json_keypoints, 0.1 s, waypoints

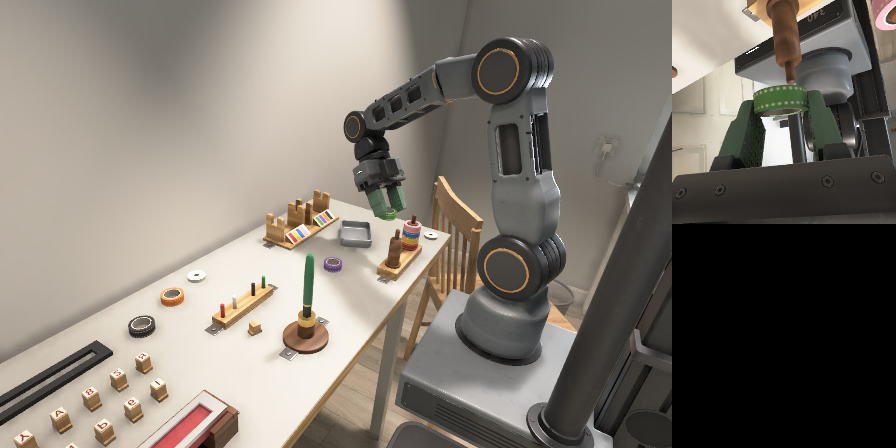R 338 -61 149, -56 30 -77, -46 -89 -1, 40. Base. Camera 46 704 494, 43 -79 -44, -86 -51 7
{"arm": {"points": [405.3, -97.2, 240.8, 351.3, -34.2, 149.1, 323.8, -87.5, 148.3]}, "base": [0.0, 0.0, 0.000]}

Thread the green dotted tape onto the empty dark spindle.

{"arm": {"points": [403.1, -106.9, 234.9, 347.1, -47.2, 142.9, 322.4, -96.5, 142.5]}, "base": [0.3, 0.0, 0.001]}
